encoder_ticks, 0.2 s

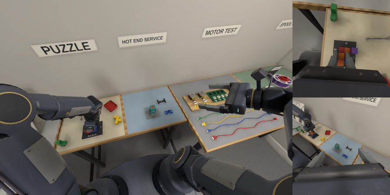R joints 53 -30 -11 114 43 88 68, 258 -341 345, 71 47 -52, 61 -79 12, 110. L joints -25 33 -16 113 134 -54 134, 411 238 62, 0 42 -91, 100 -1 0, 27. Torso joints 500. Base. Camera 46 -21 670, 63 -18 -76, -27 -96 0
2650,1709,1919,3350,2540,3052,2818,110,1769,2422,1866,3338,3575,1431,3573,27,500,0,0,2048

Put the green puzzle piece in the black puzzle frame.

2650,1709,1919,3350,2540,3052,2818,110,1757,2407,1874,3331,3587,1404,3566,27,500,0,0,2048
